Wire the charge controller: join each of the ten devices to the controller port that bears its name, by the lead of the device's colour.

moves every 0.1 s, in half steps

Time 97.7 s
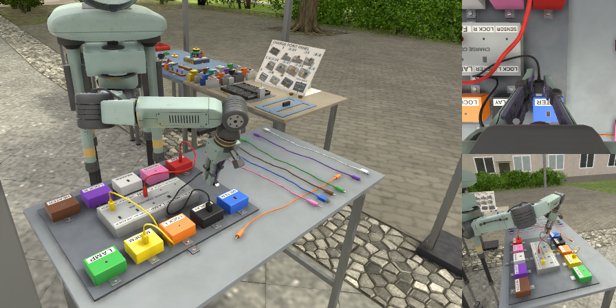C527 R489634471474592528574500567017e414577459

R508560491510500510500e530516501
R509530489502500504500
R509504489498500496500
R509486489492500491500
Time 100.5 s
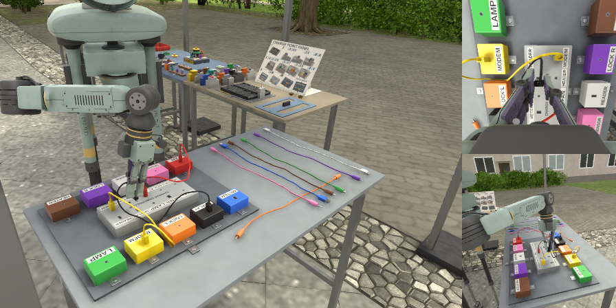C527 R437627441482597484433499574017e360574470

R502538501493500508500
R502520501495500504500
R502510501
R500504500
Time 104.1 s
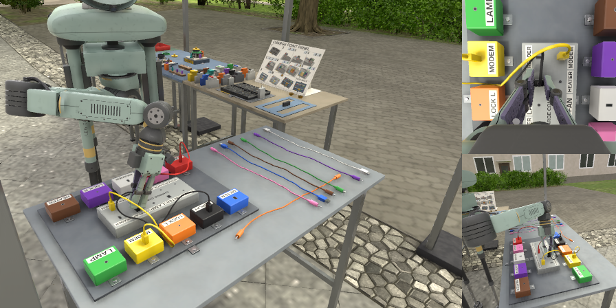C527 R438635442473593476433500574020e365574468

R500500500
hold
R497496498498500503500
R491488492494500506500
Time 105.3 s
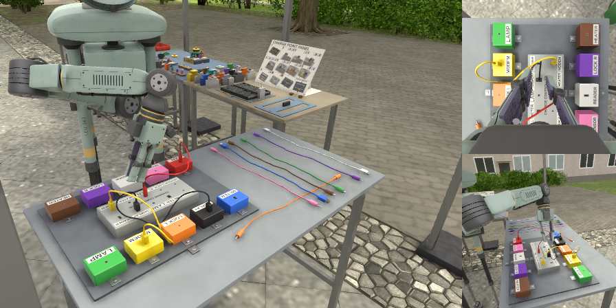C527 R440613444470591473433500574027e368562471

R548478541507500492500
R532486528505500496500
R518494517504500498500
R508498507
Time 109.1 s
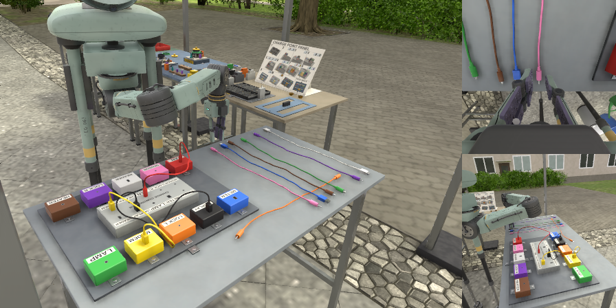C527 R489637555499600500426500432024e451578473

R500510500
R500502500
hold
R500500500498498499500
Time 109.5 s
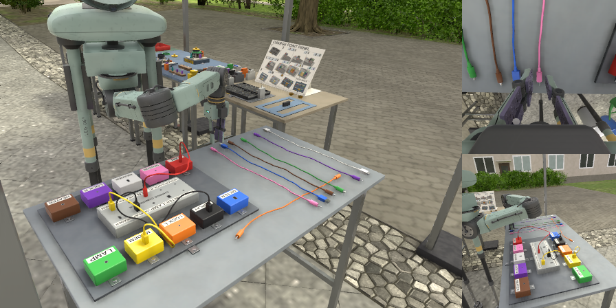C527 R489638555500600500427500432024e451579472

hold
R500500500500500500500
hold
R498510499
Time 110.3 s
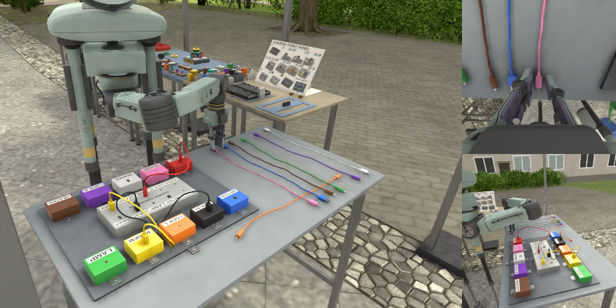C527 R489646554500600500428500431024e452582472

R500526500
R500514500
R500506500500500500486
hold
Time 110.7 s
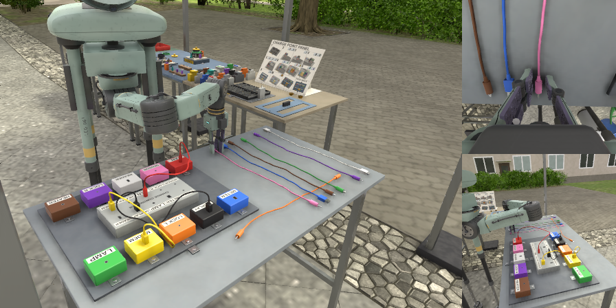C527 R489650554500600500428500431024e452584472

R500500500
hold
hold
hold
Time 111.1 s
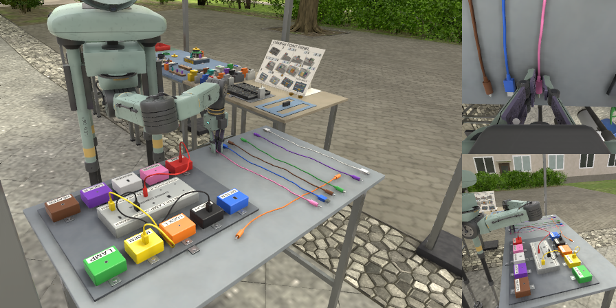C527 R489650554500600500428500431012e452584472

R500500500500500500497
hold
hold
hold
hold
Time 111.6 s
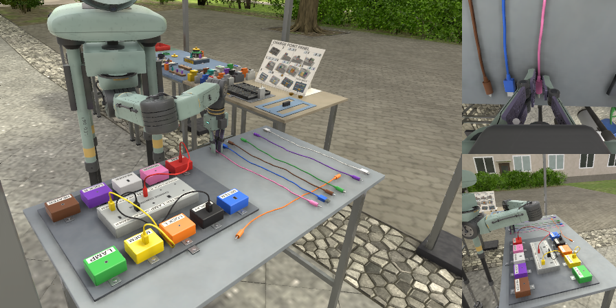C527 R489650554500600500428500431012e452584472

R500484500
R500464500
R500434500498500499500
R500406500
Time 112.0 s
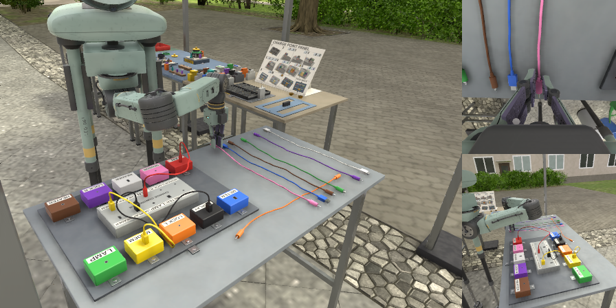C527 R489642554501600500428500431012e451580472

R501386498498500499500
R501384491497500498500
R505396464497502498500
R508420431497502498500
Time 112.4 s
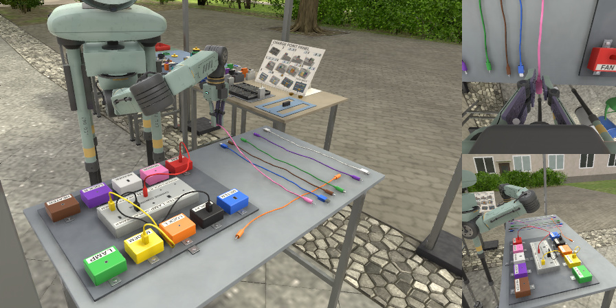C527 R489618551502600498427500431012e447569473

R513456401495500497500
R514484383496500495500
R515500382496502495500e416512461
R515502377495502497500e417498473
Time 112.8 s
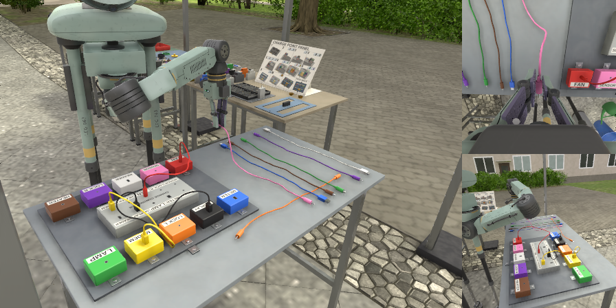C527 R492612528505600495427501432012e431572465

R516500376495500497500e426508476
R516500376495500497500e436514479
R516500380495500497500e436492491
R515500382493502496500e443490495
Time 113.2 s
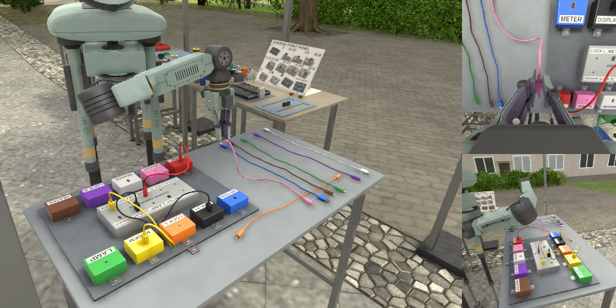C527 R496612502507599493427500432012e416572461

R514500379493502496500e456504493
R516502380496500495500
R515502377496500495500
R516500380493502496500
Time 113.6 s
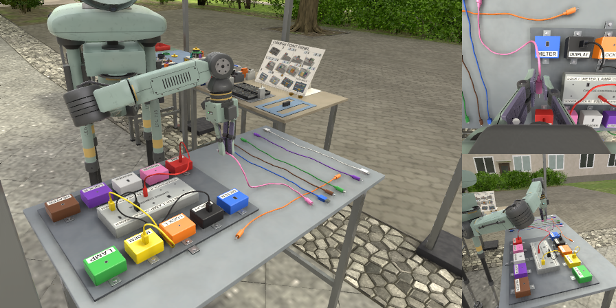C527 R499612475510599490426501432012e408575459

R516500380493502496500
R518502381494500494500
R516506380494500494500
R516516384491500495500
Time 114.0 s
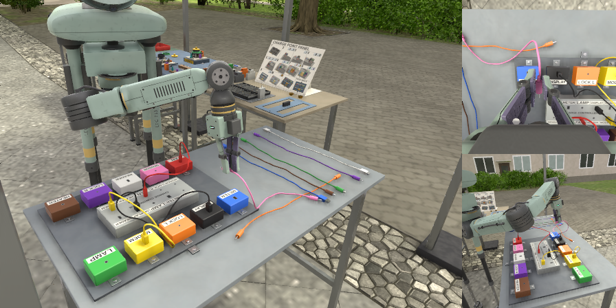C527 R502612449513598486426501433012e407577458

R512546412485500489500
R507580440481502485500
R503594471482500483500
R501594494482500483500
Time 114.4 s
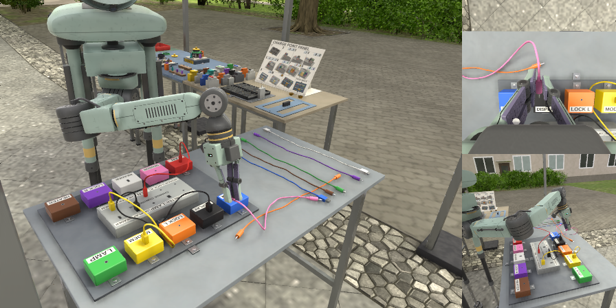C527 R503626435522595476426500433012e402586456

R499578506485500487500e464548495
R494556510491500492500e471538497
R490528513
R492502514503500502500
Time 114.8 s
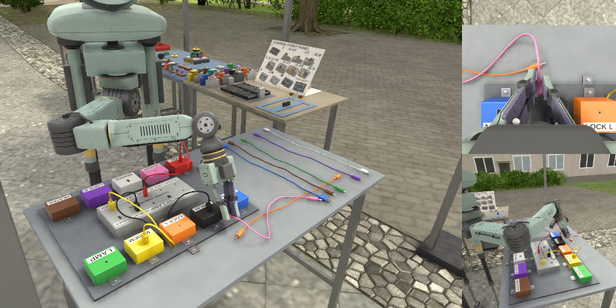C527 R502639437528591469426500433012e395593456

R491488511508500507500
R490482510511500509500
R487482515512500511500
R485484519514500512500
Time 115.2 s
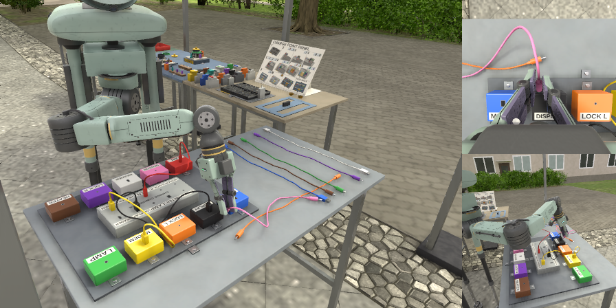C527 R500636439523594475425500433012e397591456

R485490519514500512500
R486490517512498511490
R492476509511500509500
R499454502511500509500
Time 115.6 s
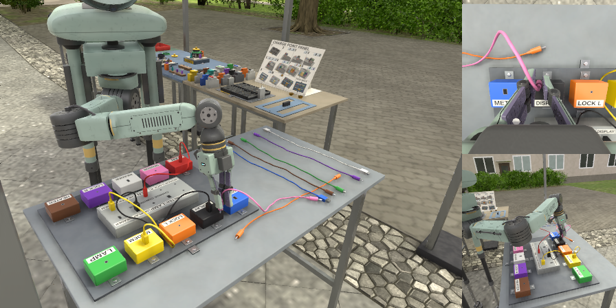C527 R498633442516597483426500433012e399588456

R504422498514500512500
R503396499516500516500
R491386508516498516500
R474392524512496511500e513426521
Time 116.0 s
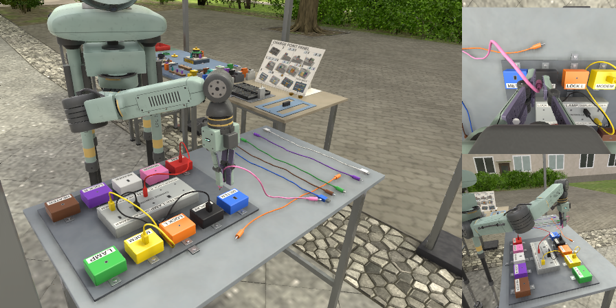C527 R497612442506600494426500433011e408577458

R445426551502494504500e455440518
R420464574495490497500e406472511
R406488587494488494500e384496509
R405498588497488494500
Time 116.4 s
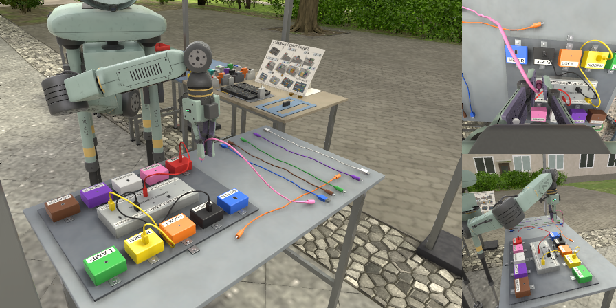C527 R482601456507599492431499428011e392568461

R405508588498488496500
R408522583499488497500
R430556566497490494500
R455590541494494490500
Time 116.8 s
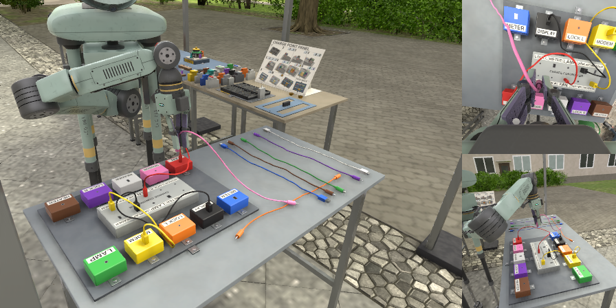C527 R464607473512599490437499422011e372574465

R476604521493498489500
R493598508491500488500
R500572504494500490500
R499544502497500494500
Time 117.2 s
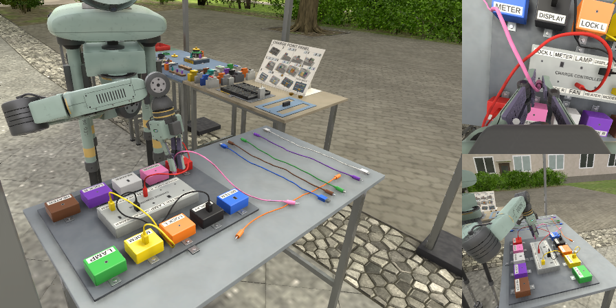C527 R461627476520597484438500422011e363587465

R498520499498500496500
R500510500
R500506500
hold
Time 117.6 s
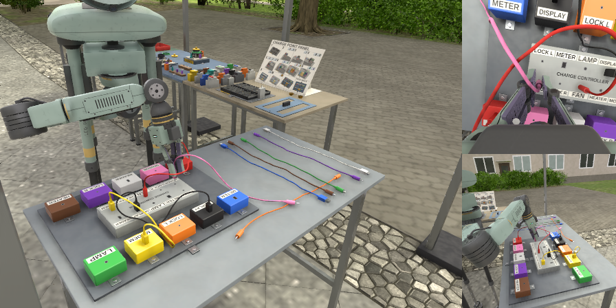C527 R461630476521596483438500422011e361589466

hold
R502500501
hold
R500500500
hold
R500502500
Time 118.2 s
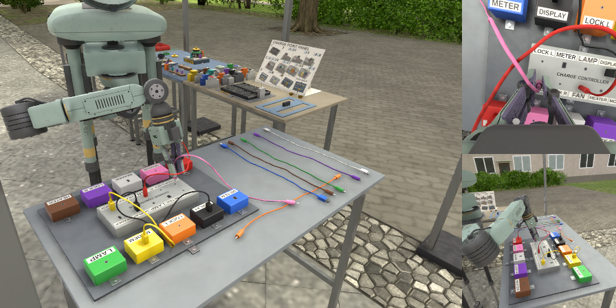C527 R461630476521596483438500422011e361589466

R500506500
R502510501501500503500
R502510501
R500510500
